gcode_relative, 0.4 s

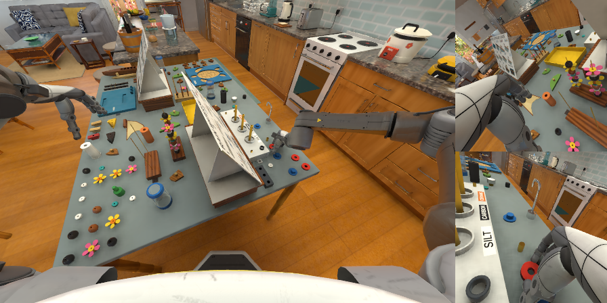R 654 -233 4, 11 28 -95, 94 -34 0, 20, tips 16 25 122, 17 75 124, 7 47 80, -11 43 72. L 513 437 282, 0 0 -100, -100 0 0, 104, tips 9 10 133, 25 -112 135, 7 -113 135, -11 -113 131. Base. Head 0 50. Camera 131 1 595, 64 0 -77, 0 -100 0

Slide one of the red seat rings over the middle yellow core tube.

T1 G91 G1 X8.3 Y13.7 Z55.2 A0.0 B0.0 C0.0 S4.3
T1 M100 (thumb) -0.3 1.6 -0.1
T1 M100 (index) 0.0 -1.2 -1.1
T1 M100 (middle) 0.0 0.0 -5.2
T1 M100 (ring) 0.0 0.0 -4.8
T2 G91 G1 X0.1 Y-0.2 Z0.0
